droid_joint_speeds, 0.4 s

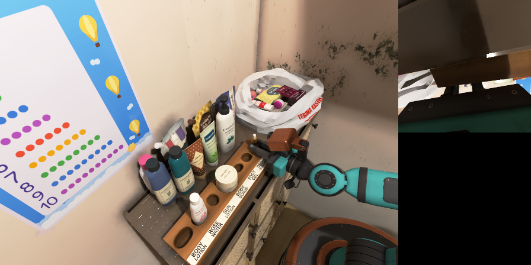R joints -9 -35 143 51 -19 -47, 511 15 51, 99 -10 -10, 10 100 1, 23. Camera 306 447 601, 52 -48 -71, -76 -64 -13

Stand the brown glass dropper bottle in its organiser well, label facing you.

[0.00, 0.00, 0.00, -0.02, 0.00, 0.02, 1.00]
